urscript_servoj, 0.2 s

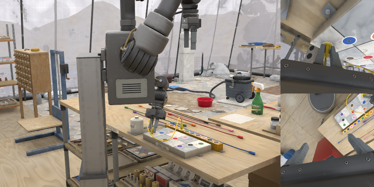R joints 150 1 -97 110 -56 53 -147, 315 28 554, 0 0 -100, 0 100 0, 110. L joints 1 74 -38 112 -67 3 -11, 199 403 56, -28 -44 -85, 85 -53 0, 15. Torso joints 914. Base. Camera -41 -1379 659, 10 97 -21, 99 -10 -2
servoj([2.6116, 0.0108, -1.6879, 1.9183, -0.9757, 0.9181, -2.5696]) # right
rq_move(0) # right
servoj([0.0116, 1.2940, -0.6579, 1.9494, -1.1659, 0.0528, -0.1857]) # left
rq_move(219) # left
set_torso([0.914])
set_base([0.000, 0.000, 0.0000])

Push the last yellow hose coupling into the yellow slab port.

servoj([2.6103, 0.0108, -1.6876, 1.9199, -0.9751, 0.9162, -2.5683]) # right
servoj([0.0122, 1.2950, -0.6576, 1.9500, -1.1669, 0.0538, -0.1850]) # left
rq_move(190) # left
set_base([0.000, 0.000, 0.0004])
